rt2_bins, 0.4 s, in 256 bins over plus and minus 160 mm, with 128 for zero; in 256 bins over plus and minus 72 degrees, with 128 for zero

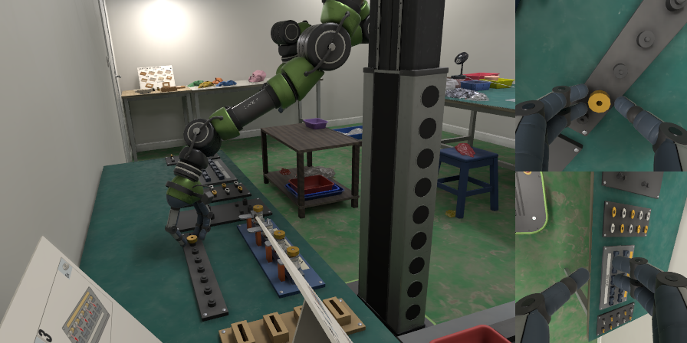R 224 -198 248, 47 7 -88, 87 12 48, 26, tips 0 -22 145, 12 21 147, -12 21 147. L 605 172 25, -2 -1 -100, 88 47 -2, 29, tips 0 24 146, 12 -23 147, -12 -23 147. Base. Camera 707 1006 450, -30 -90 -31, -94 33 -6

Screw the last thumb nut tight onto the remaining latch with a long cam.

0 128 128 128 128 128 128 203 128 128 128 128 128 128 128 128 128 128 128 128 128 128 128 248 128 121 128 128 137 128 128 136 128 128 128 128
